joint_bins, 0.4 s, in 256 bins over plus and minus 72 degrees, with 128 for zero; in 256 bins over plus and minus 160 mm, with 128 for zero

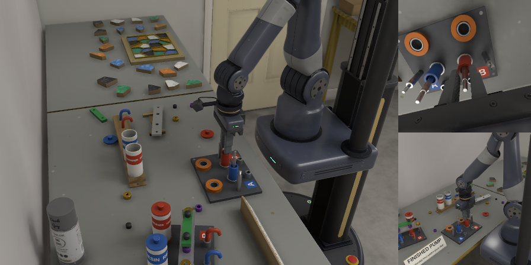R joints -16 17 121 0 42 16, 328 77 84, 0 0 -100, 0 -100 0, 18. Torso joints 420. Base. Camera 702 975 808, -25 -78 -57, -96 30 2

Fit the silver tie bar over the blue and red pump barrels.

128 119 125 128 140 128 42 128 128 128 128
